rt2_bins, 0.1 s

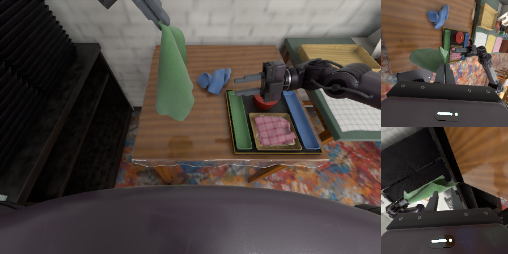R 467 -152 901, 1 97 -22, -37 -20 -91, 31. L 453 56 1096, 13 -53 -84, -4 -85 53, 3. Base. Head 0 60. Camera 121 -1 1250, 50 0 -87, 0 -100 0

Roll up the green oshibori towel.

0 128 130 127 131 114 131 184 128 128 128 128 128 128 246 128 128 128 128 128
